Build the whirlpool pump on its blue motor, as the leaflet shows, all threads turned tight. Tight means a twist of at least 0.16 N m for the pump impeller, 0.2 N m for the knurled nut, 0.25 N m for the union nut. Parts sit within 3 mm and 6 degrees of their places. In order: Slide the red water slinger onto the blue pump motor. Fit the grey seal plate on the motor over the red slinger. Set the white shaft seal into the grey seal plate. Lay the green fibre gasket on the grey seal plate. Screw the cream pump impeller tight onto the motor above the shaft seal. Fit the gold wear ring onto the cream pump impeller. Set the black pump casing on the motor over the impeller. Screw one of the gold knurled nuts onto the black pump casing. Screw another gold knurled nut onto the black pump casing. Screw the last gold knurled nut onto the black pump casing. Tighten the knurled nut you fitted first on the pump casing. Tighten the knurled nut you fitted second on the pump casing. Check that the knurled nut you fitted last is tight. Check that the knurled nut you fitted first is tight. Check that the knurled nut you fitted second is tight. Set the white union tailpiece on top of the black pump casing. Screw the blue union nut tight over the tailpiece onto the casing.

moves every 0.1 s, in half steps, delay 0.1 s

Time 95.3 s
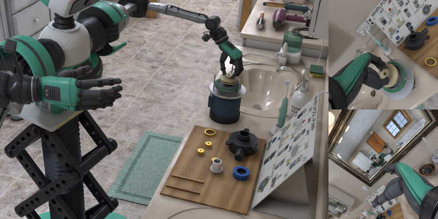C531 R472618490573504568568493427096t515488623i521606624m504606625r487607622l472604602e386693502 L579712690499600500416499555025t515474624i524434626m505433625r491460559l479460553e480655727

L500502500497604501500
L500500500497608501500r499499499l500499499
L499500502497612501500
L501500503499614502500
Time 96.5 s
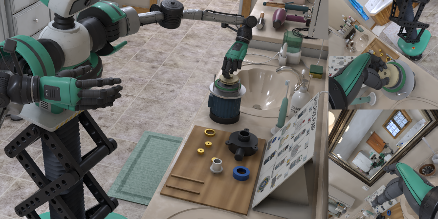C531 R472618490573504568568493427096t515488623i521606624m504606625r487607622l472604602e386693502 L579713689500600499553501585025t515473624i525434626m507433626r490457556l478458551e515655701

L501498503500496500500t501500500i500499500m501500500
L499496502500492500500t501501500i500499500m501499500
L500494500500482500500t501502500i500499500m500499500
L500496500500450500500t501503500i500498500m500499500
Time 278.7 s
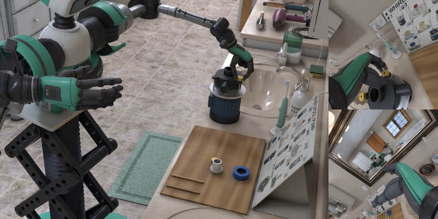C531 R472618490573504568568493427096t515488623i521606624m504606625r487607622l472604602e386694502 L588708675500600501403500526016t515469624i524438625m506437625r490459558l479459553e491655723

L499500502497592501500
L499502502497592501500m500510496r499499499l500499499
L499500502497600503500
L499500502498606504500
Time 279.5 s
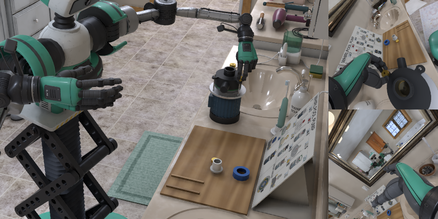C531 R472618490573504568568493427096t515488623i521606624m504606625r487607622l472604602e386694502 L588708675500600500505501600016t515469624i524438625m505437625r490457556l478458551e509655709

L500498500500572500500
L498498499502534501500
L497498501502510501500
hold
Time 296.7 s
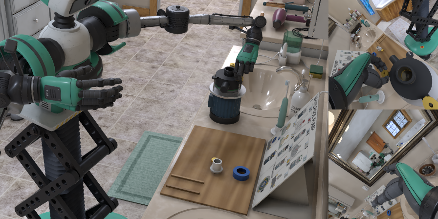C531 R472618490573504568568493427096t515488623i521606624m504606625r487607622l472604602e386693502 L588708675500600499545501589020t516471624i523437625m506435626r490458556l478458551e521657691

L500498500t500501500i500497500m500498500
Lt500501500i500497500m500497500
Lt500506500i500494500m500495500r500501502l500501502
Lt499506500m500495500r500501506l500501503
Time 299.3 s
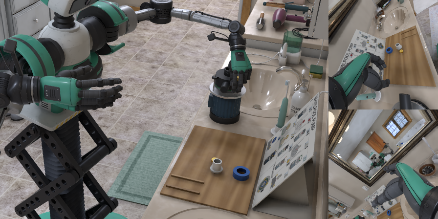C531 R472618490573504568568493427096t515488623i521606624m504606625r487607622l472604602e386694502 L578707648500600500482500598037t515479624i523427625m506428626r490460566l478461559e505656713

L481538450500460500500
L481538450500460500500
L481536450499460497500
L479536447499460497500
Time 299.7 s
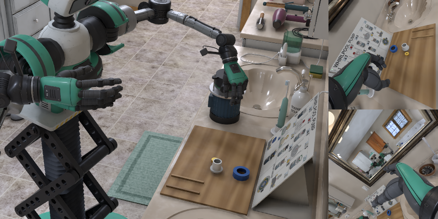C531 R472618490573504568568493427096t515488623i521606624m504606625r487607622l472604602e386694502 L574715638499600500455499589037t515479624i523427625m506428626r490460566l478461559e503656714

L479538449500460500500e513502490
L479536447500460500500e521500481
L481534448500460500500
L481536450500460500500
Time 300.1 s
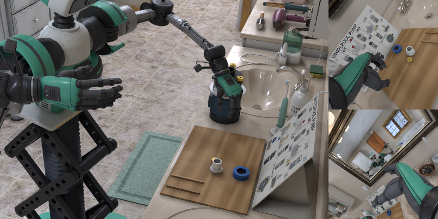C531 R472618490573504568568493427096t515488623i521606624m504606625r487607622l472604602e386693502 L570722628499600500432499574037t515479624i523427625m506428626r490460566l478461559e506657712

L481536450499460497500
L481536450499460497500
L481536448500460500500
L483536449500460500500
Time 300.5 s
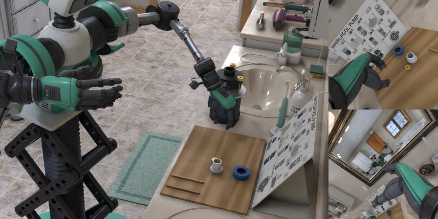C531 R472618490573504568568493427096t515488623i521606624m504606625r487607622l472604602e386693502 L566730617500600500415500552037t515479624i523427625m506428626r490460566l478461559e512660705

L483534449501460498500
L481540450501462498500
L482548453500462500500
L484556462500468500500
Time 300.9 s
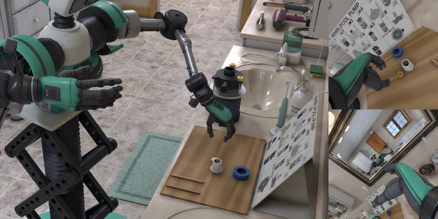C531 R472618490573504568568493427096t515488623i521606624m504606625r487607622l472604602e386693502 L562739605500600500403500524037t515479624i523427625m506428626r490460566l478461559e521667690

L490554478500482500500
L495542491501494498500e506514476
L498522499
hold
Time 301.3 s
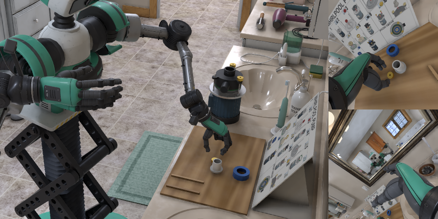C531 R472618490573504568568493427096t515488623i521606624m504606625r487607622l472604602e386693502 L561749601500600500401500512037t515479624i523427625m506428626r490460566l478461559e522671684

L500500500
hold
L500504500
L500516500
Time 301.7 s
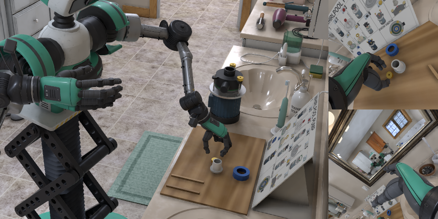C531 R472618490573504568568493427096t515488623i521606624m504606625r487607622l472604602e386693502 L561749601500600500401500512037t515479624i523427625m506428626r490460566l478461559e522671684

L500528500500498500500
L501532498
L500528500
L500522500
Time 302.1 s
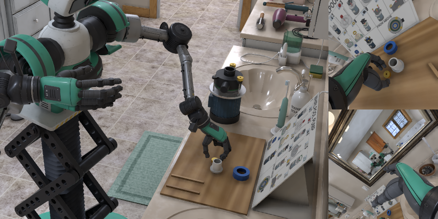C531 R472618490573504568568493427096t515488623i521606624m504606625r487607622l472604602e386693502 L561755601500600500401500512037t515479624i523427625m506428626r490460566l478461559e522673682

L500514500
hold
hold
L500500500
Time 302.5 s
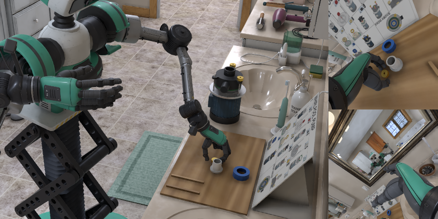C531 R472618490573504568568493427096t515488623i521606624m504606625r487607622l472604602e386693502 L561757601500600500401500511037t515479624i523427625m506428626r490460566l478461559e522675681

hold
Lt500495500i500505500m500505500
Lm500506500
Lt500495500i500505500m500506500
Lt500496500i500505500m500506500
Lt500496500i500505500m500506500
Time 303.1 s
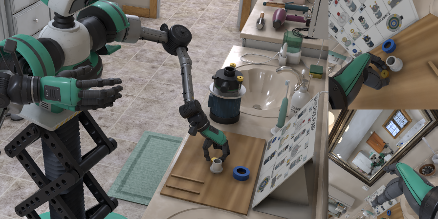C531 R472618490573504568568493427096t515488623i521606624m504606625r487607622l472604602e386693502 L561757601500600500401500511026t515474624i523433626m506433626r490460566l478461559e522675681

Lt500496500i500506500m500506499
Lt500501500i500506500m500501499
Lt500501500i500506500
Li500506500
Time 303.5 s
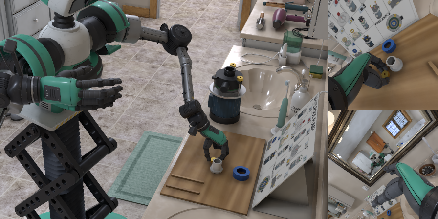C531 R472618490573504568568493427096t515488623i521606624m504606625r487607622l472604602e386693502 L561757601500600500401500511021t515474625i524440626m506437625r490460566l478461559e522675681

Lt501492498i500503499m500504499
Lt501484496i499504498m500507498r500500497l501500498
Lt501486497i499503498m500505498
L499496502t501487497i499505498m500505498r500500497l501499497
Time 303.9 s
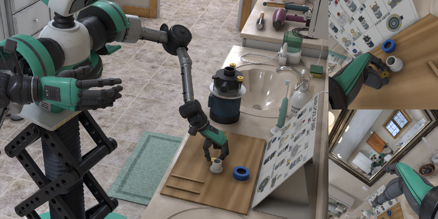C531 R472618490573504568568493427096t515488623i521606624m504606625r487607622l472604602e386693502 L561757601500600500401500511018t515472624i524441626m506438625r490460565l479461558e522675681

L500488500t501486496i499507497m500507497r500500497
L500474500t501485496m500508497l500500498
L500456500r500500497l500500498
L500446500t501484496m499509497r500500497l500500498
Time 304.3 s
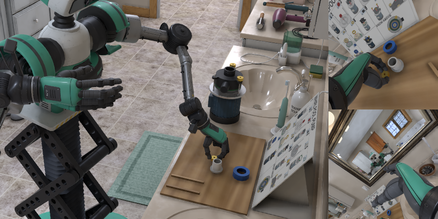C531 R472618490573504568568493427096t515488623i521606624m504606625r487607622l472604602e386693502 L561754601500600500401500511017t515471624i524441625m506438625r491460561l479460555e522674682

L500450500t501484495l500499498
L500464500t501483495i498507498m500509496r500499497l500499498e503480508
L500480500i498508498m500509496l500499498
Ll500499498
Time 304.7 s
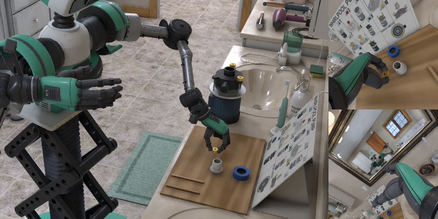C531 R472618490573504568568493427096t515488623i521606624m504606625r487607622l472604602e386694502 L561745601500600500401500512017t515471624i524441625m506438625r491459558l479459553e522670684

Lt501483495i499509497r499499499
Lt501482495m500510496
L501492503t501481494r499499499
L500474511500502500500r500499499
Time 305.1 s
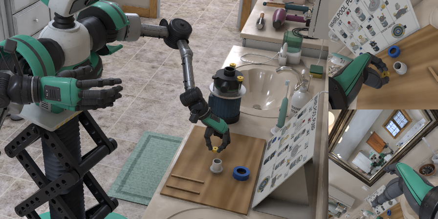C531 R472618490573504568568493427096t515488623i521606624m504606625r487607622l472604602e386694502 L561745601500600500401500512016t515471624i524441625m506438625r490458557l478458551e523669685

L501454529500504500500i498508497
L503442558500508500500t501480493m499511495
L504436580500510500500t502479493i498509497r500499500
L503436593502512501500
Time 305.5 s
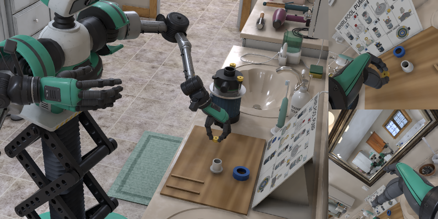C531 R472618489573504568568493427096t515488623i521606624m504606625r487607622l472604602e386694502 L561734612500600500401500516016t515471624i524441625m506438625r490457556l478458551e517664697

L505434594502512501500
L504436596502512501500
L505434594502512501500
L504434596502512501500
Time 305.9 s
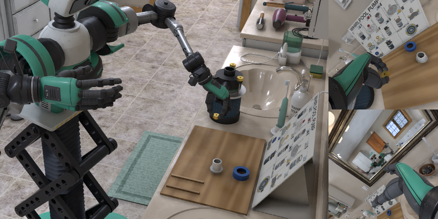C531 R472618490573504568568493427096t515488623i521606624m504606625r487607622l472604602e386694502 L562721631501600501403500525016t516471624i524441625m506438625r490457556l478458551e503657714

L505434594502512501500
L504436596502512501500
L504436596502512501500
L505440598500512500500e421496535
